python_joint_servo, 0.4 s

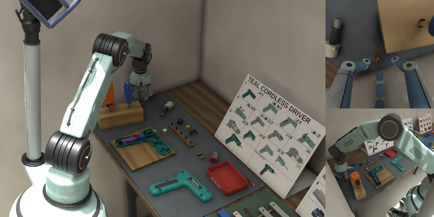R joints -40 42 76 -3 52 -86, 442 407 56, 0 8 -100, -60 80 6, 30, tips 0 -22 146, 19 11 146, -22 12 146. Torso joints 256. Base. Camera -339 -1124 1263, 41 69 -59, 86 -51 0
arm.servo_j([-0.702, 0.732, 1.332, -0.053, 0.909, -1.492])
arm.gripper.move(0.030)
arm.move_thumb(0.000, -0.022, 0.146)
arm.move_index(0.019, 0.011, 0.146)
arm.move_middle(-0.022, 0.012, 0.146)
torso.move(0.256)
base.move(0.000, 0.000, 0.000)

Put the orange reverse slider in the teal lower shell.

arm.servo_j([-0.702, 0.733, 1.334, -0.051, 0.909, -1.496])
arm.gripper.move(0.026)
arm.move_index(0.018, 0.010, 0.146)
arm.move_middle(-0.018, 0.010, 0.146)
